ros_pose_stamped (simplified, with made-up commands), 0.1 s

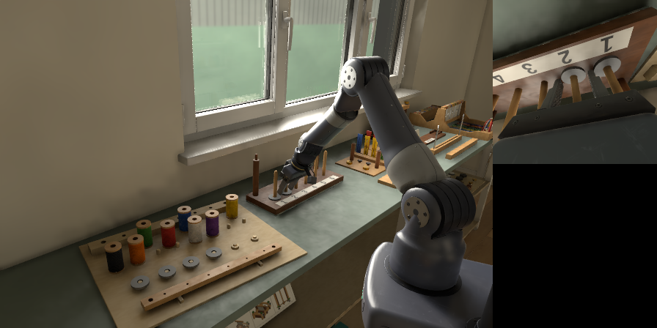R 514 -382 47, 40 -17 -90, 38 92 0, 51. Base. Camera 160 793 649, 37 -85 -38, -91 -40 1
pose: {position: {x: 0.5138, y: -0.3819, z: 0.0475}, orientation: {x: 0.190, y: 0.956, z: -0.045, w: 0.220}}
gripper: {position: 0.0506}
base: {forward: 0.0000, left: 0.0000, turn_left: 0.000}

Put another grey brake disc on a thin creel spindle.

pose: {position: {x: 0.5057, y: -0.3782, z: 0.0681}, orientation: {x: 0.190, y: 0.955, z: -0.046, w: 0.221}}
